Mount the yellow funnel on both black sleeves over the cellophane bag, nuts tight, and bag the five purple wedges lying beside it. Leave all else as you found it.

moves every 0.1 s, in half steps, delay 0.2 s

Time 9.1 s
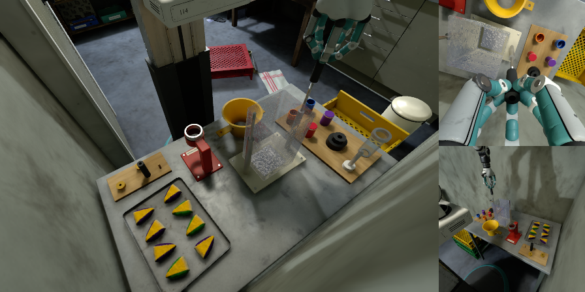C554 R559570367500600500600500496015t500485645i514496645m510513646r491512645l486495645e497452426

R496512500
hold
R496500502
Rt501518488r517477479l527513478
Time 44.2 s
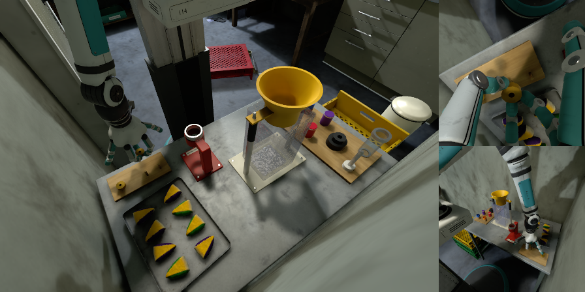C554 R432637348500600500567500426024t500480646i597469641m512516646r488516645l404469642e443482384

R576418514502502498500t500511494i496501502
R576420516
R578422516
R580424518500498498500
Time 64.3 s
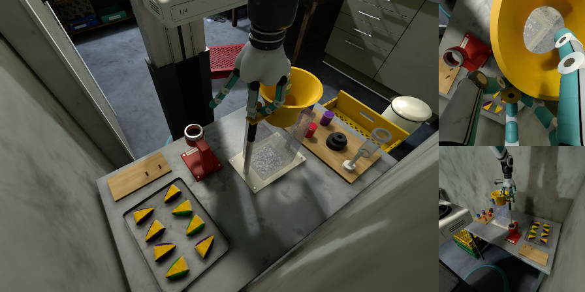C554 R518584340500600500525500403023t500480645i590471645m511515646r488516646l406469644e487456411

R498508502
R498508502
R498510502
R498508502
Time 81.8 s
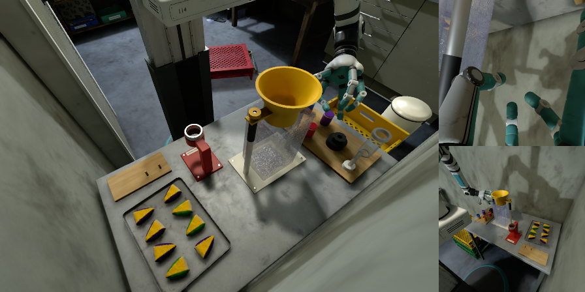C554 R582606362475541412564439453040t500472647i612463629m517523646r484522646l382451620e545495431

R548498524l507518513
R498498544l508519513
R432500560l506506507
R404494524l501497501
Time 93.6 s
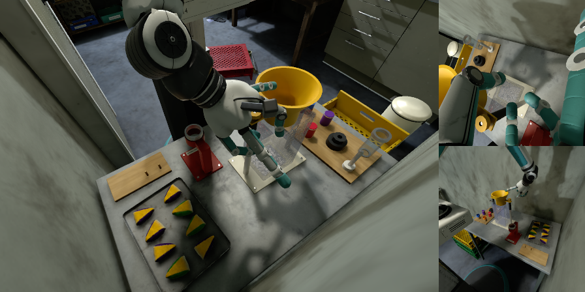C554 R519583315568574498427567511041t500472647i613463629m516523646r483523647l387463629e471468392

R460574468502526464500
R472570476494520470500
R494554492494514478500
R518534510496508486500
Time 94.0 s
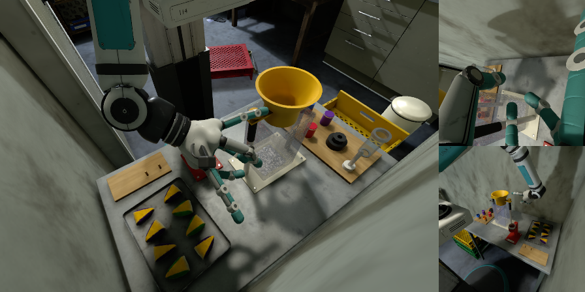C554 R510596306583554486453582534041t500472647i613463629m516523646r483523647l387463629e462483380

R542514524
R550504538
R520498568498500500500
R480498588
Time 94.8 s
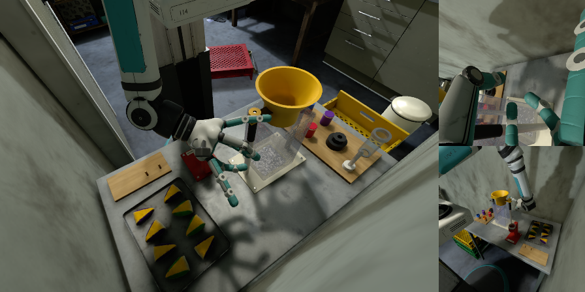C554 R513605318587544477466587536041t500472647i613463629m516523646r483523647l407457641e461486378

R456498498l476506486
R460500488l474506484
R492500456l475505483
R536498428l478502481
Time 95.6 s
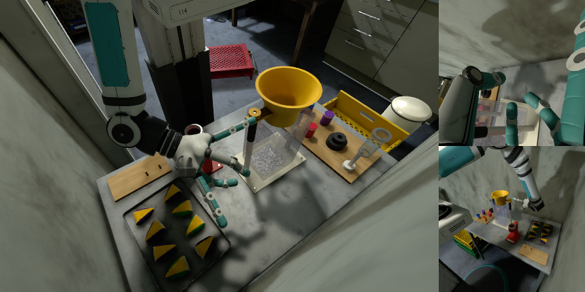C554 R513605308588543479465587534041t500472647i613463629m516523646r483523647l381465624e463491375

hold
hold
hold
hold
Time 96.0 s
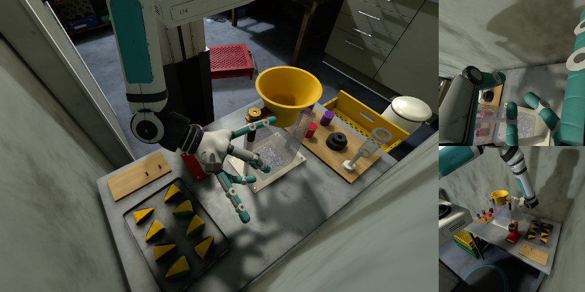C554 R518605310588543478465588533041t500472647i613463629m516523646r483523647l387463628e465490376

R502498504
R504498504
hold
hold
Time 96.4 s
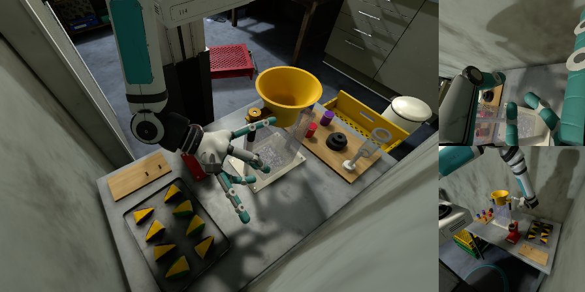C554 R518605310588543478465588533041t500472647i613463629m516523646r483523647l387463629e465491376

R482498548
R466498584
R460496562
R462500534
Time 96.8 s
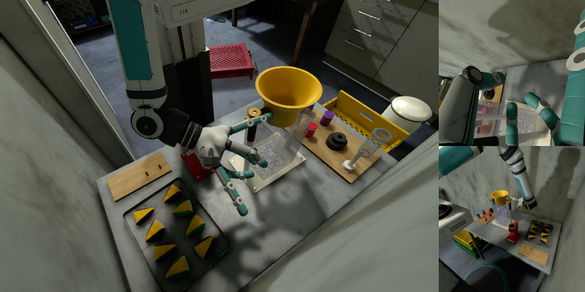C554 R516605315587543478465587534041t500472647i613463629m516523646r483523647l394461633e464489376

R458500516l477507486
R458500508l474507484
R456500500l472507482
R458500490l470507479
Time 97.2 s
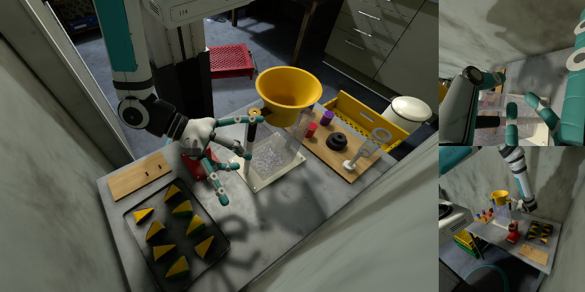C554 R508605318587544477466586537041t500472647i613463629m516523646r483523647l409458642e459485379

R492500458l472507479
R538500432l478503482
R580500456l498498498
R590500508l504496503
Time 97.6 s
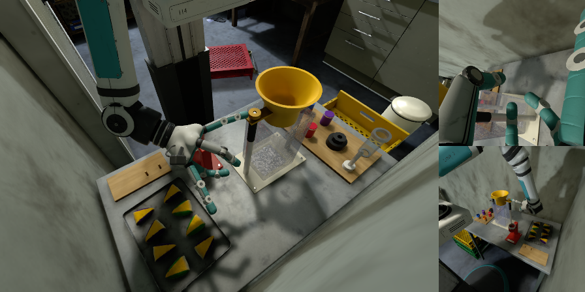C554 R504605312587543478466587535041t500472647i613463629m516523646r483523647l383467626e455489377

R546496562l507497506
R490494588l505499505
R460496562
R458502534l489502492
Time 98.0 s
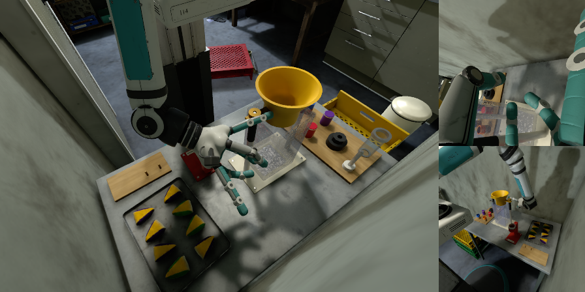C554 R517605315587543478465587534041t500472647i613463629m516523646r483523647l392461633e464489377

R458502514l485506491
R458502506l481507488
R454500498l478508486
R454500488l475509484
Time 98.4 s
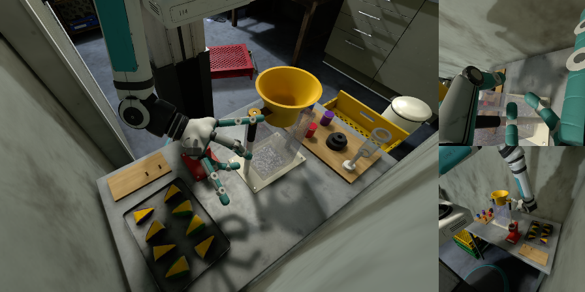C554 R508605318587544477466586537041t500472647i613463629m516523646r483523647l409456642e458486379

R490502456l474508482
R534500430l474503477
R578500456l491499492
R590498510l500497499
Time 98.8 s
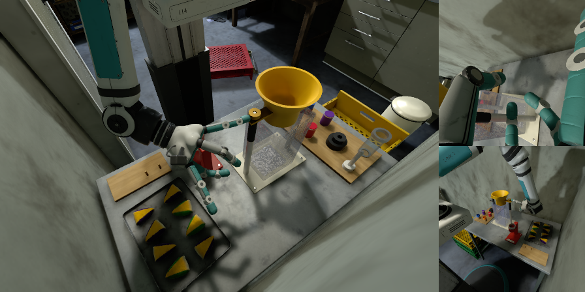C554 R504605312587543478466587535041t500472647i613463629m516523646r483523647l388467631e455489377

R546498564l503497502
R488496588l503498502
R460496560
R458500530l491503494
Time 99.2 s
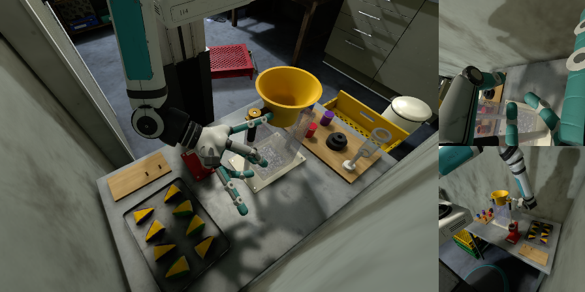C554 R517605315587543478465587534041t500472647i613463629m516523646r483523647l392462633e464489376

R454500512
R450500506l480506487
R450500500l476505484
R456500488l470506478
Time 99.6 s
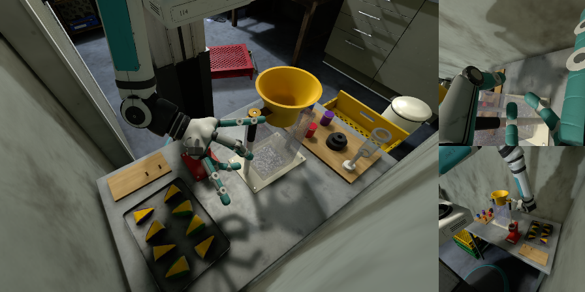C554 R508605318586544476466586537041t500472647i613463629m516523646r483523647l409458643e458486379

R492500456l469505476
R536500430l475502478
R576500456l494499493
R590498510l503498502
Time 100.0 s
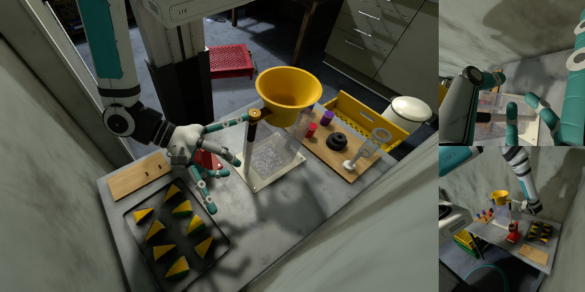C554 R506605309588543478465587534041t500472647i613463629m516523646r483523647l382466624e457491376

R546496562l506498505
R488496586
R460498560
R460502530l485499488
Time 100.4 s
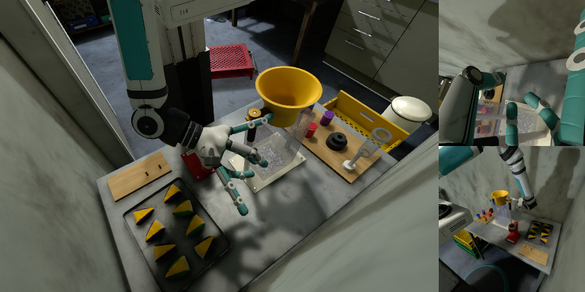C554 R516605317587543477465587534041t500472647i613463629m516523646r483523647l399461637e463487378

R458500514l482502488
R456498506l480506488
R454498500l478505485
R456500488l475507483
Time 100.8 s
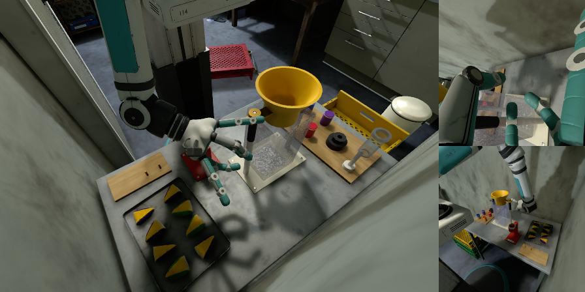C554 R509605318587544477466587537041t500472647i613463629m516523646r483523647l409458642e459486378

R490500456l471506478
R534500432l475503479
R576500456l491499491
R590498508l501497500
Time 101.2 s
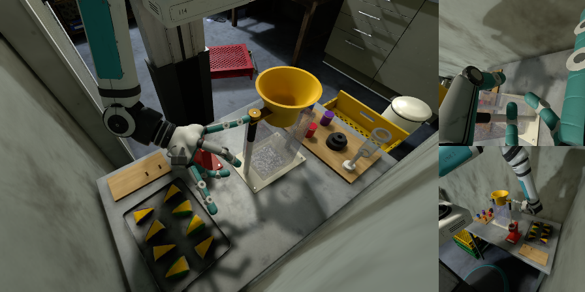C554 R504605312587543478466587535041t500472647i613463629m516523646r483523647l387467630e456489377

R546496562l504497503
R488496588
R460498562
R458502530l492502494
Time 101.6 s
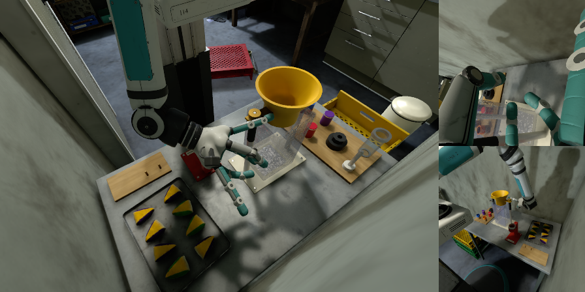C554 R517606315587543478465587534041t500472647i613463629m516523646r483523647l392463633e464489376

R454500512l484506490
R450498506l477507485
R450500498l474506482
R456500488l469506477
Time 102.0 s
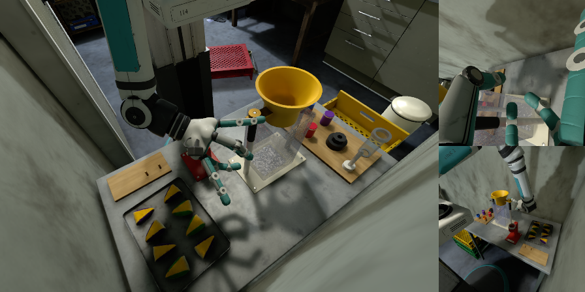C554 R509605319586544477465586537041t500472647i613463629m516523646r483523647l408459643e460486378

R492500456l474505481
R536500432l479503483
R578500456l495499495
R592498502l501497500
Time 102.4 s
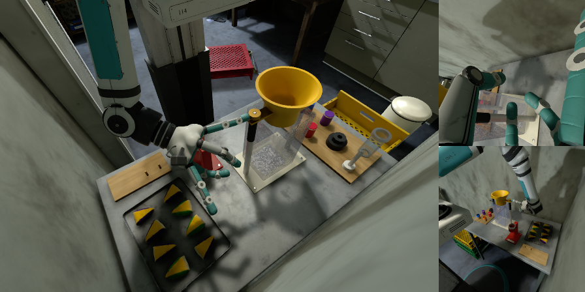C554 R506606309588543478465587534041t500472647i613463629m516523646r483523647l385466627e457491376

R562496518l503497502
R520496512
hold
hold
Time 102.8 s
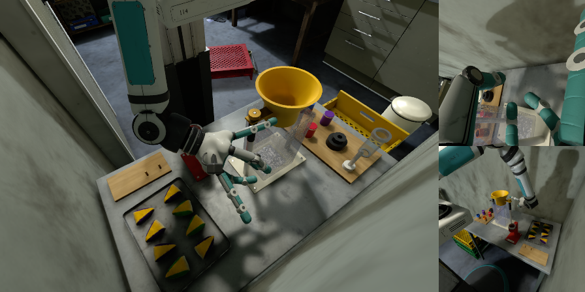C554 R519606310588543479465587534041t500472647i613463629m516523646r483523647l387464629e465491375

Rl500500499
hold
R492498526
R474498568l498499498
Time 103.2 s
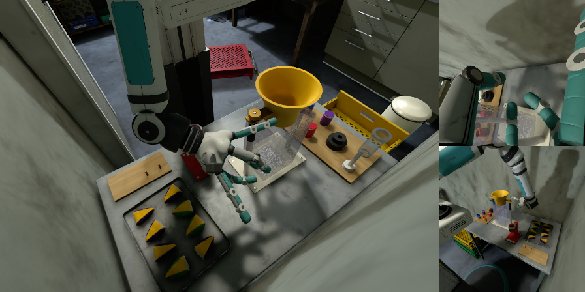C554 R519606310588543478465588533041t500472647i613463629m516523646r483523647l389464631e465491375

R464498574l498499498
R462498542l496501497
R462500520l486502490
R460498508l477505484
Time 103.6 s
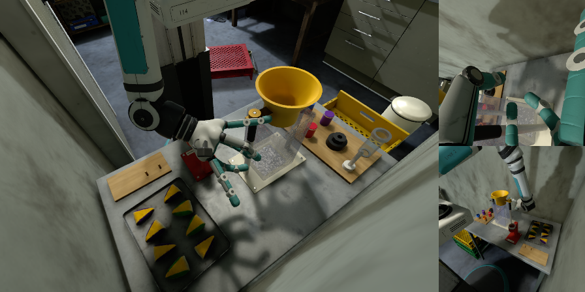C554 R513606318587544477466587535041t500472647i613463629m516523646r483523647l407459642e462487378

R456498502l474505482
R452498496l471505479
R470500474l469505477
R512500438l472502477
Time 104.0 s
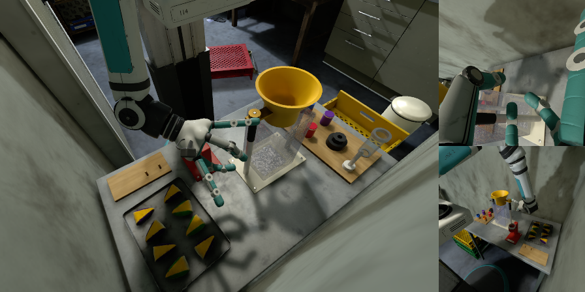C554 R504606317587544476466587536041t500472647i613463629m516523646r483523647l406461642e456487378

R558500440l485501485
R592498482l500499500
R574498536l504498503
R516498582l504498504
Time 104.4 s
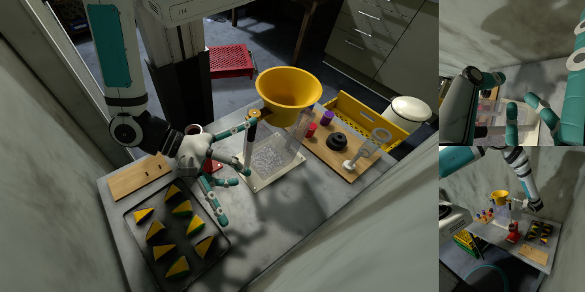C554 R510606308588543479465587534041t500472647i613463629m516523646r483523647l381465624e459492375

R470496578l503499502
R460498544l496502497
R458500522l484502489
R458498512l476506485
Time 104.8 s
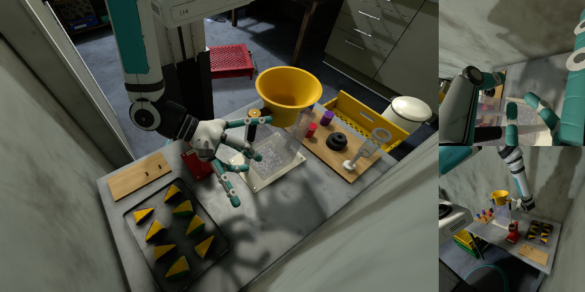C554 R513606318587544477466586537041t500472647i613463629m516523646r483523647l409458642e461486378

R456498504l473506483
R454500496l471506481
R472500474l469506479
R514500440l473502479
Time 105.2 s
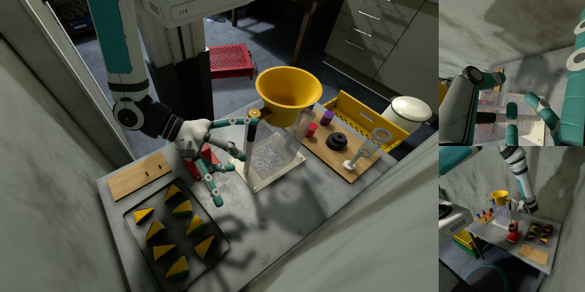C554 R505606317587544477466587536041t500472647i613463629m516523646r483523647l407461642e457487378

R560498440l485500485
R592500482l501498501
R570498538l507499506
R512498588l506498505
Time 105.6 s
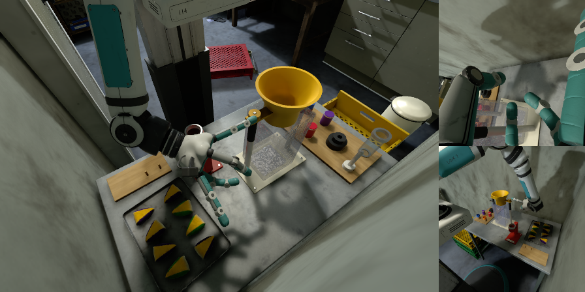C554 R511606308588543479465587534041t500472647i613463629m516523646r483523647l379465622e459492375

R468496586
R458500550l492501494
R458502524l481506488
R458500512
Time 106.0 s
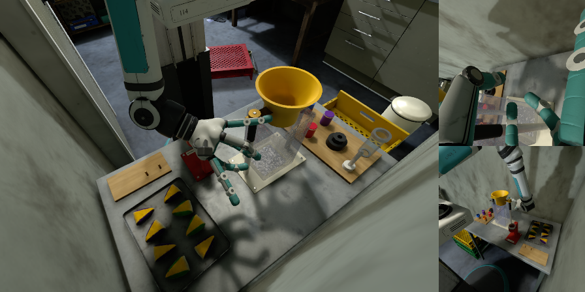C554 R512606319587544477466587537041t500472647i613463629m516523646r483523647l409456642e461486378

R456500506l475508485
R452500498l473508483
R472500474l471509481
R514500432l468506476
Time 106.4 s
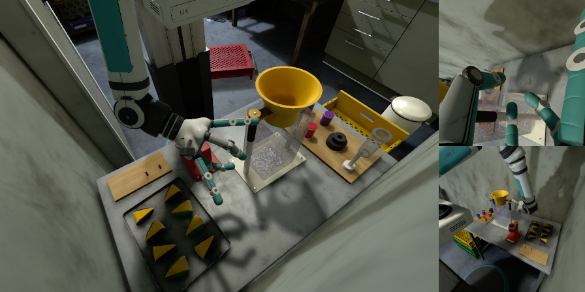C554 R503606318587544477466586537041t500472647i613463629m516523646r483523647l409459643e455487378

R560500432l481501483
R592500476l496497495
R572498538l505497503
R514496588l507498506
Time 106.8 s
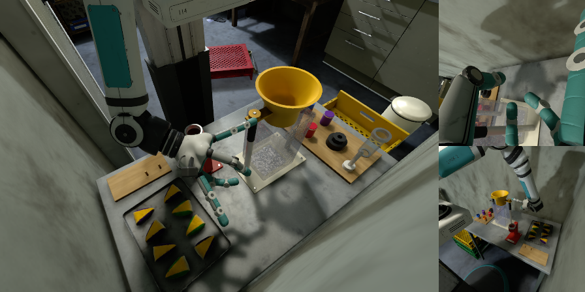C554 R511606308588543479465587534041t500472647i613463629m516523646r483523647l380466623e459492375

R468494586
R460500556l495502497
R458502530l483505490
R456500514l476507487
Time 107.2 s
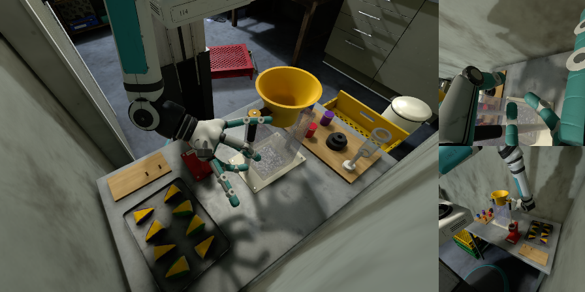C554 R513606319587544477466586537041t500472647i613463629m516523646r483523647l410457642e462486378

R452500506l472507484
R450500498l471507482
R466498472l468508480
R502498432l466506474
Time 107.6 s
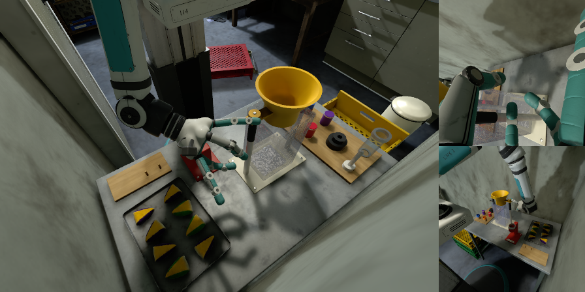C554 R507606319586545476465586538041t500472647i613463629m516523646r483523647l411457643e458486379

R554500434l472503475
R592500478l494499494
R584498512l507498507
R542496516l509498508
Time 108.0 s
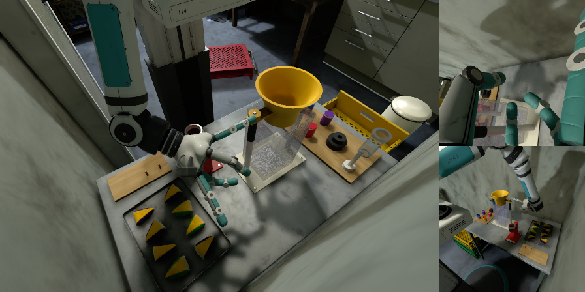C554 R510606308587543478465587534041t500472647i613463629m516523646r483523647l377466620e459492375

Rl507499506
R496498502
hold
hold
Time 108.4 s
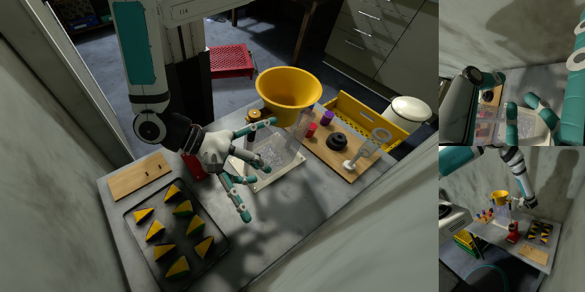C554 R519606310588543478465588533041t500472647i613463629m516523646r483523647l387464628e465491375

R482500550
R464500592
R462496572
R468500544l487504492
